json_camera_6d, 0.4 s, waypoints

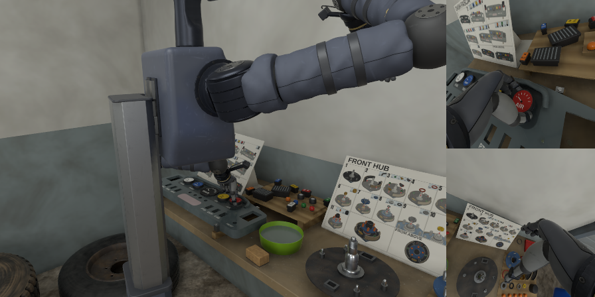R 388 -189 842, 3 96 27, 91 -13 39, 96, tips 15 -12 123, 21 106 124, 4 106 125, -13 107 122, -28 104 102. L 53 214 1319, 23 95 23, -12 26 -96, 34, tips 15 -13 124, 16 -78 125, 6 -45 62, -10 -43 56, -22 -42 51. Base. Camera 1492, -3 -96 -27
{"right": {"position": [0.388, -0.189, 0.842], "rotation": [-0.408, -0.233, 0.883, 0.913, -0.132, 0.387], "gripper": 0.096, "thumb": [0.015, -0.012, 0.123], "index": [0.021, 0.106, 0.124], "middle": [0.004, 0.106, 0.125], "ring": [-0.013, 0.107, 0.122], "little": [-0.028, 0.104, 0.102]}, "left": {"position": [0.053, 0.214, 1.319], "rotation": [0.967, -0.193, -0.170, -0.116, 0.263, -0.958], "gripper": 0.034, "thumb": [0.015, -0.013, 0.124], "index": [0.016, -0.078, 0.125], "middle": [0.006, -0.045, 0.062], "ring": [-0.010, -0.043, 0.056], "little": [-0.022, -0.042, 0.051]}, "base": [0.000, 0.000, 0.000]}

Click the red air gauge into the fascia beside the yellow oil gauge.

{"right": {"position": [0.388, -0.189, 0.842], "rotation": [-0.408, -0.233, 0.883, 0.912, -0.132, 0.387], "gripper": 0.096, "thumb": [0.015, -0.012, 0.123], "index": [0.021, 0.106, 0.124], "middle": [0.004, 0.106, 0.125], "ring": [-0.013, 0.107, 0.122], "little": [-0.028, 0.104, 0.102]}, "left": {"position": [0.053, 0.221, 1.321], "rotation": [0.966, -0.193, -0.170, -0.116, 0.264, -0.958], "gripper": 0.019, "thumb": [0.016, -0.033, 0.121], "index": [0.017, -0.058, 0.122], "middle": [0.006, -0.045, 0.063], "ring": [-0.011, -0.043, 0.056], "little": [-0.021, -0.041, 0.051]}, "base": [0.000, 0.000, 0.000]}
